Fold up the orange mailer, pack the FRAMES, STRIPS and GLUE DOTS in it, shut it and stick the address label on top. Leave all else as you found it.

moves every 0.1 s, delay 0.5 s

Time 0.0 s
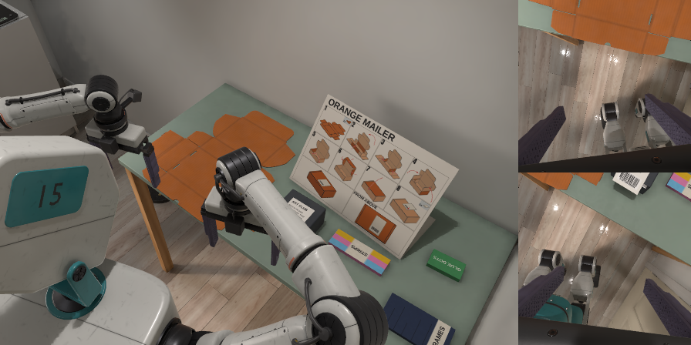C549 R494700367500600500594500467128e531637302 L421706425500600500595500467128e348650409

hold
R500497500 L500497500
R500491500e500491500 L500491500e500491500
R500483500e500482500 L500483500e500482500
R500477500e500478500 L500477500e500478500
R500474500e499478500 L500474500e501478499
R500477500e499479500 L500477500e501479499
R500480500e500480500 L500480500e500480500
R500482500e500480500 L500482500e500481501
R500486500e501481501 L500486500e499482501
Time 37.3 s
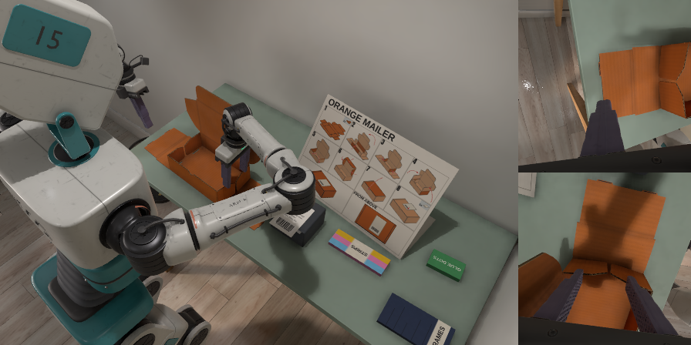C549 R483748460492599508439502421069e521673388 L406750520526594478574466442000e322673504

R504516499 L513504490
R500515502 L513491491
R497515504 L511481494
R498516503 L511475493
R500516501 L513472491
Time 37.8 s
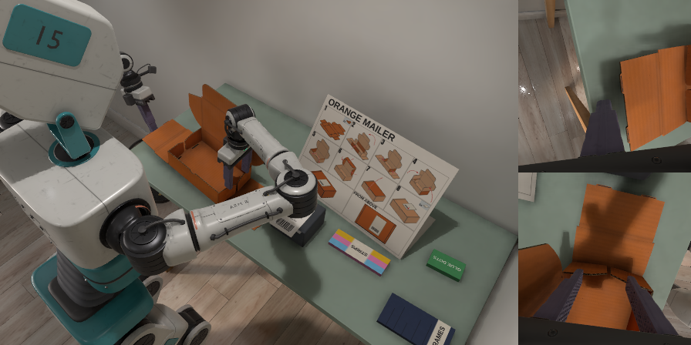C549 R484748459492599509439502421069e522673386 L409763523527593474569463438000e329676508

L516471489e506490502
L518474487499500500528e509488503
L518480487
L518487486
L523494482498500498500
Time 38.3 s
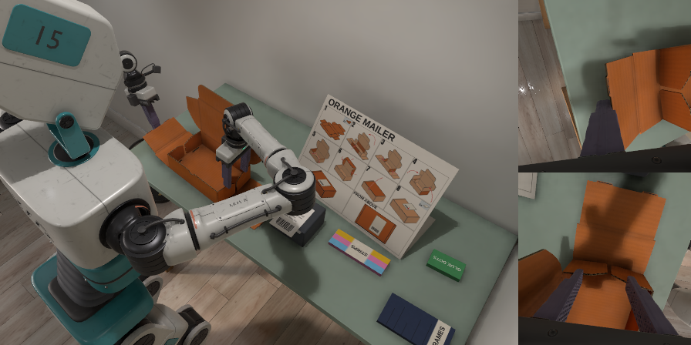C549 R483748460492599508439502421069e521673388 L415754518527593475570463438000e330673508

L527502478496500496500
L525509479495500495500
L521512483495500495500
L515510488495500495500
L512506492496500496500
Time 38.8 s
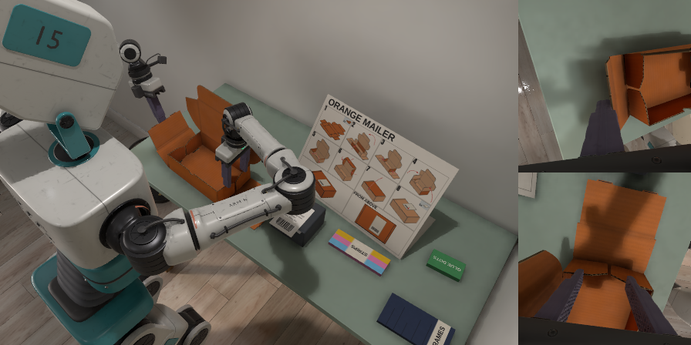C549 R483748461492599508439502421067e521673388 L424742510527593474570463439003e335669510

L511505493499500499500
L512505491501500502494
L513506491503500504500e518493504
L511507492505501506500
L508508494509501510500
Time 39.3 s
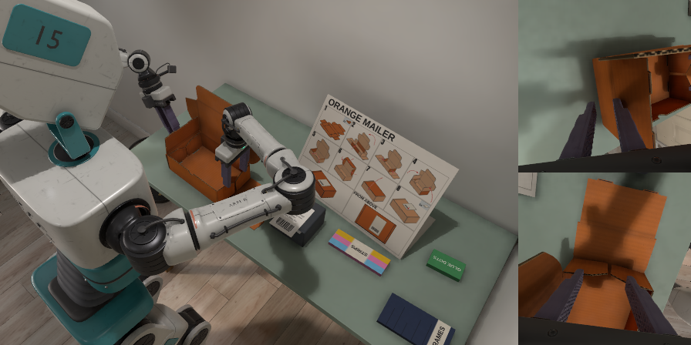C549 R483748461492599509439502421068e521673388 L435746500535587467566452442028e339673511

L506510496511501514500
L505512497510501513500
L505515497508500510525
L504516497506500508500
L504517497504501507500
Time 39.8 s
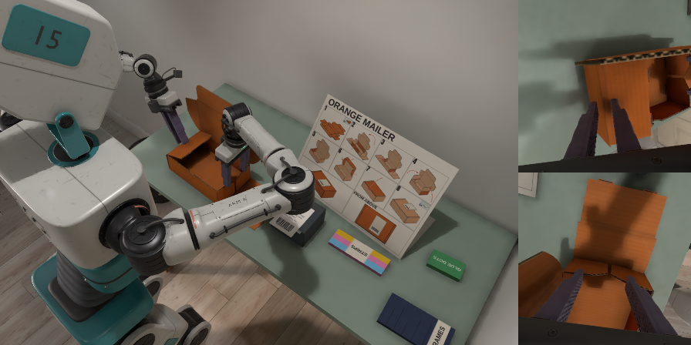C549 R483748461493599509439502421068e521673388 L439747497529592473569460439020e348668513

L504519497503501506500
L504518497503500505500
L504513497503500504500
L506510496503500504500
L503511499503500504500
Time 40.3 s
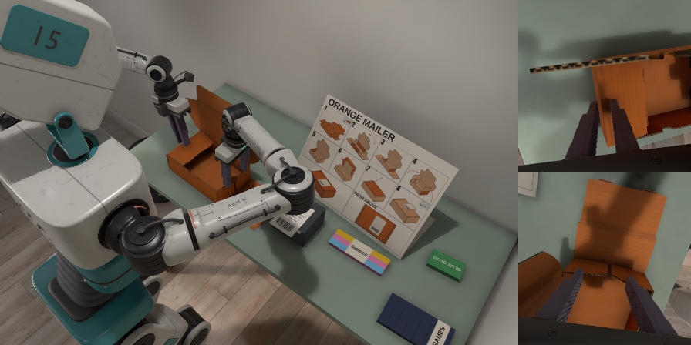C549 R483748461493599509439502421068e521673388 L440747496512599489574484435032e361663513

L500514502503500504500e514499498
L497515504503500504500
L496514506503500504486
L495511507
L495507507501500501460
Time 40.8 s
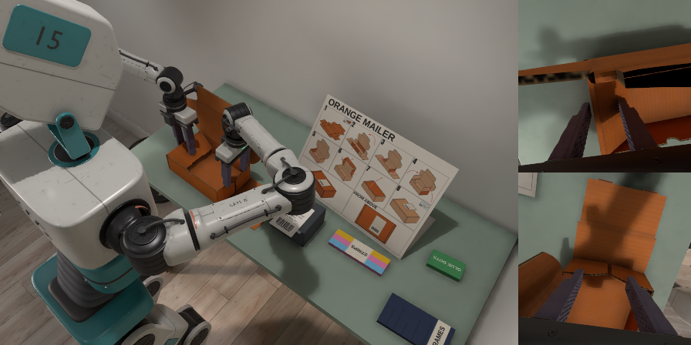C549 R483748461492599509439502421068e521673388 L442753494504600495574493434044e370664513

L497504505500500501460
L499501503500500501470
hold
L502499501
hold
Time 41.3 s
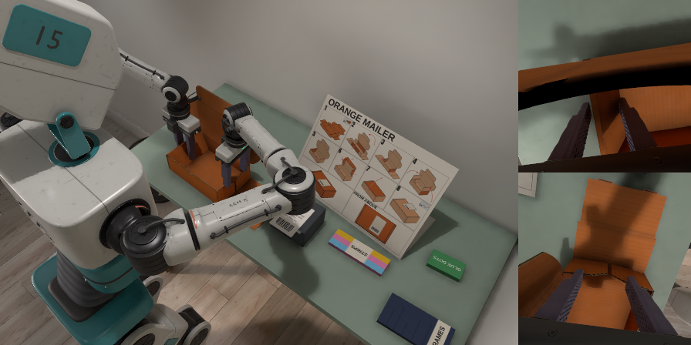C549 R483748461492599509439502421068e521673388 L440759495499600499575500433041e373665513

L502499501
hold
L502500501500500499508
R501516499 L501502502500500500500
R501516500 L500505503
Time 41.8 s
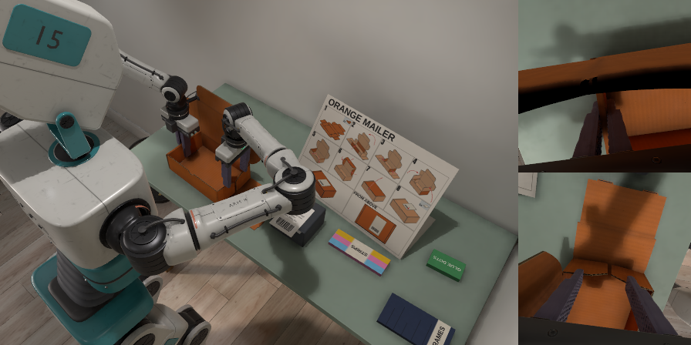C549 R483748461492599508439502421068e521673388 L439759496498600499575501433009e373665513

R500516500 L500508503501500500500
R500516500 L499509503501500501500
R499516501 L499510502501500502506
L499512502
R499516501 L499511502
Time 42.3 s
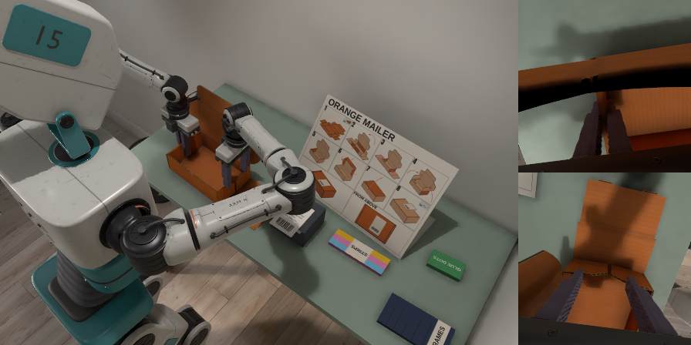C549 R483748461492599508439502421068e521673388 L439760496498600499575501433009e373665513

R499516501 L499509501
L499507501
hold
hold
hold
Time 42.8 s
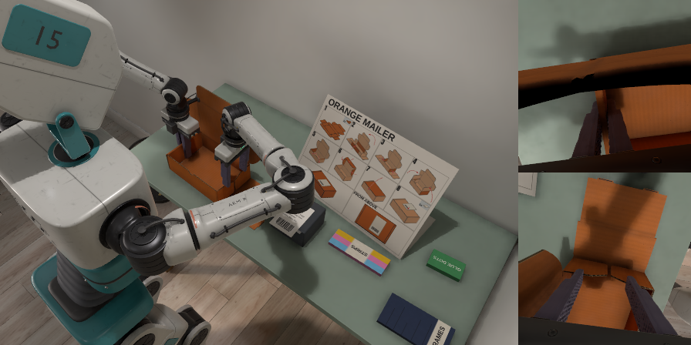C549 R482748461493599508439502421068e520673389 L439762497499600500575501434009e373666513

hold
L498507502501500502500
L497507503502500503500
L497509503
L497512503
L497513503
L496512503501500503507
L496510503501500504506
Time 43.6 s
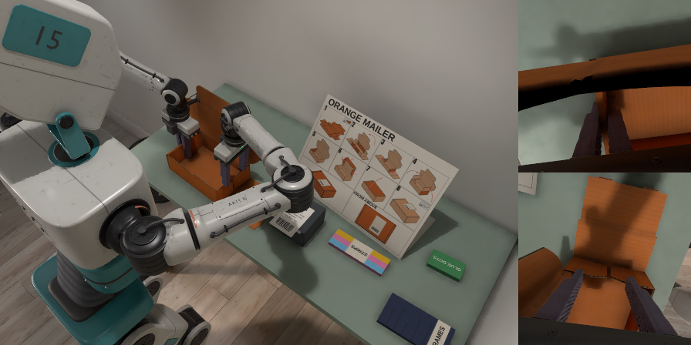C549 R482748461493599508439502421068e520673389 L439762497498600501575502433009e373666513

L496509503501500503500
hold
hold
hold
hold
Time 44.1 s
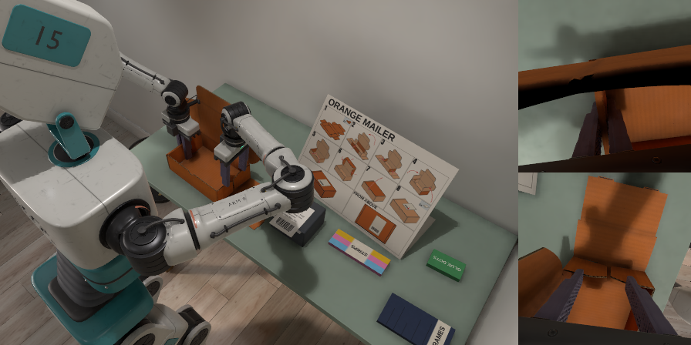C549 R482748461493599508439502421068e520673389 L439763497499600500575501434010e373667513

R486499499502503506460 L496508502
R470484501507505512460 L497508502
R453480512513504518460
R444484523517502522460 L497506501
R440491530519501523461
R439494532520500523500e497531500 L498505501
R440497532519500522500e493534505
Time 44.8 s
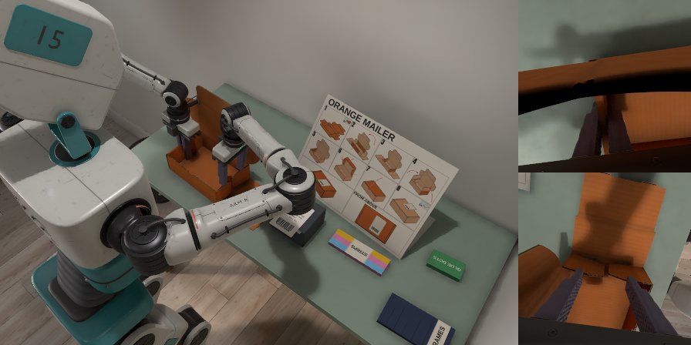C549 R476745461485598514435501424060e522674386 L439764497498600501574502433009e373667513

R444500532517500520500e489538509 L498505500
R455506530514500515500e486535512
R468512526510500510500 L499505500
R483514516505500505500
R495515506
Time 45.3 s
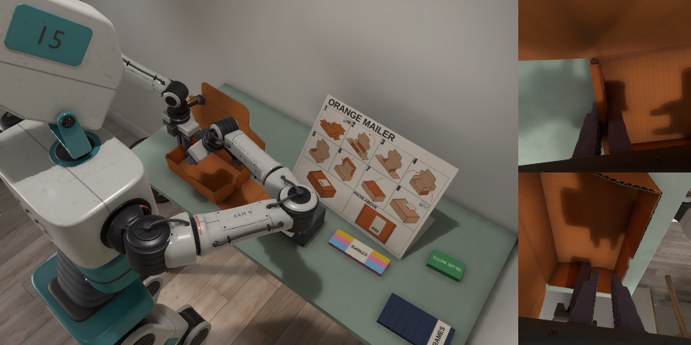C549 R444740476449574544434500425000e521688385 L439764497498600501574502433009e373667513

R500513501
R501517501
R501519501
R501520501
hold
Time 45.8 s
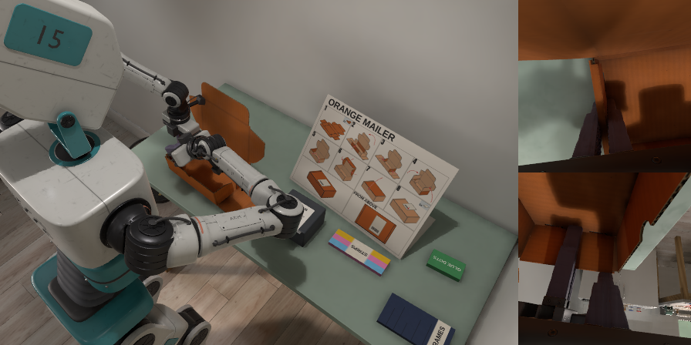C549 R429744487438557554434500425000e515700390 L439764497498600501574502433009e373667513

hold
hold
hold
R500515501 L499503499500500502510
R500512501 L500502499500500501506
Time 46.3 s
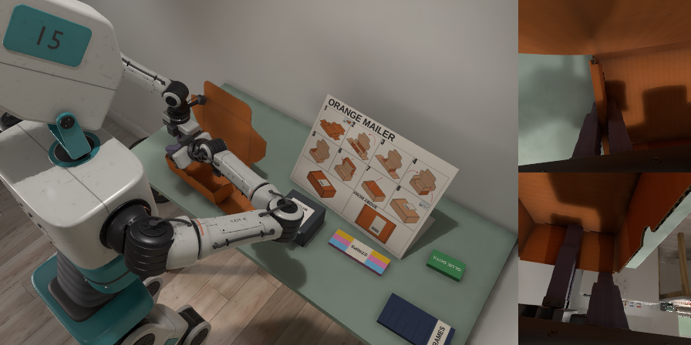C549 R429744487437555556434501425000e515702389 L439764497498600501574502433010e373667513

R500511501497500498500 L500501498
R500510501 L501500498
R501509500 L501500499500500501500
R501509500 L500500499
L500500500
